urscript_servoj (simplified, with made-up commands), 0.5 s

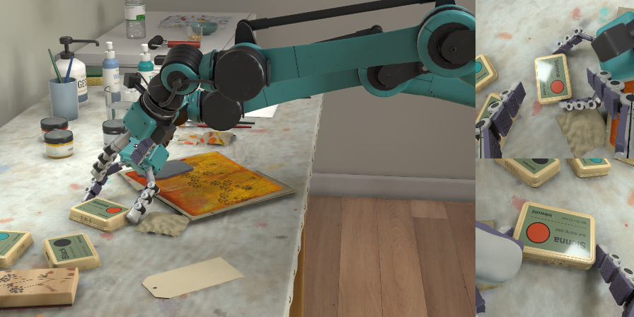R joints 1 78 104 45 64 -66, 909 -32 10, 44 62 -64, 82 -58 0, 111. L joints -8 57 100 19 55 -31, 879 -9 113, 52 -34 -78, -54 -84 0, 91. Torso joints 97. Camera 608 1341 608, 4 -94 -34, -100 -4 -1
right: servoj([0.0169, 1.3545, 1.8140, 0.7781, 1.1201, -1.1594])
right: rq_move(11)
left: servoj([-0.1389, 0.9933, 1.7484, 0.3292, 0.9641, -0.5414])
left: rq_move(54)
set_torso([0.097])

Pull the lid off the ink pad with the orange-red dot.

right: servoj([0.0267, 1.3516, 1.8141, 0.7950, 1.1560, -1.1990])
right: rq_move(40)
left: servoj([-0.1564, 1.2135, 1.7040, 0.3186, 0.9484, -0.5245])
